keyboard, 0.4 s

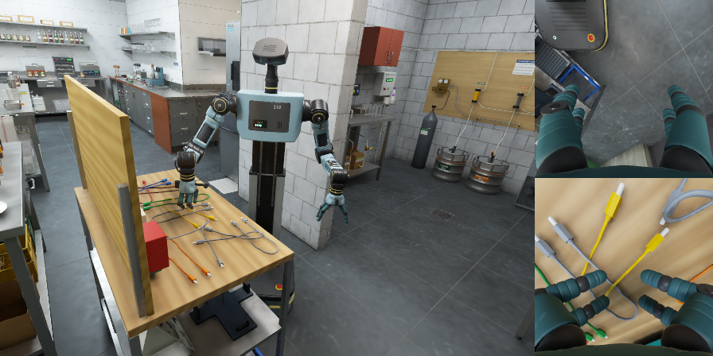R -305 622 1105, 0 100 1, -2 1 -100, 36, tips 19 -26 111, 19 26 111, -19 26 110, -19 -26 110. L 352 705 1216, 0 100 0, 100 0 -6, 112, tips 19 66 131, 19 -66 131, -19 -66 131, -19 66 131. Base. Camera 1540, 2 39 92, 100 -5 0

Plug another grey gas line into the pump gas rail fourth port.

R> d76 f1 s51 e13 L> d1
